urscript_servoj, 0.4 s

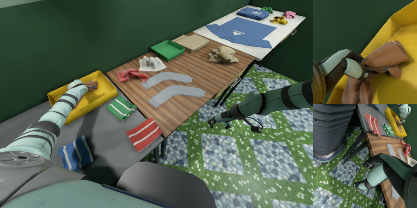R joints 111 52 -144 105 -23 20 88, 423 -210 853, 0 -24 -97, 2 97 -24, 53, tips 13 7 104, 18 72 106, 3 72 105. L joints 24 49 -6 56 7 -52 80, 524 675 814, 18 36 -92, -56 -73 -39, 12, tips 13 -31 103, 18 -56 105, 3 -56 105. Torso joints 265. Base. Head 14 49. Camera 121 20 1382, 56 16 -81, 25 -97 -3
servoj([1.9415, 0.9064, -2.5106, 1.8341, -0.4057, 0.3415, 1.5373]) # right
rq_move(88) # right
set_thumb([0.013, 0.007, 0.104]) # right
set_index([0.018, 0.072, 0.106]) # right
set_middle([0.003, 0.072, 0.105]) # right
servoj([0.4194, 0.8584, -0.0972, 0.9861, 0.1308, -0.9020, 1.3954]) # left
rq_move(216) # left
set_thumb([0.013, -0.031, 0.103]) # left
set_index([0.018, -0.056, 0.105]) # left
set_middle([0.003, -0.056, 0.105]) # left
set_torso([0.265])
set_base([0.000, 0.000, 0.0000])
set_head([0.2497, 0.8484])

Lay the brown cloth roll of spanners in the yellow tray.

servoj([1.9432, 0.9070, -2.5117, 1.8367, -0.4056, 0.3397, 1.5383]) # right
rq_move(87) # right
set_thumb([0.013, 0.006, 0.104]) # right
set_index([0.018, 0.072, 0.105]) # right
servoj([0.4186, 0.8584, -0.0978, 0.9857, 0.1331, -0.9006, 1.3939]) # left
rq_move(94) # left
set_thumb([0.013, -0.004, 0.104]) # left
set_index([0.018, -0.069, 0.105]) # left
set_middle([0.003, -0.069, 0.105]) # left
set_base([0.000, 0.000, -0.0004])
set_head([0.2478, 0.8480])
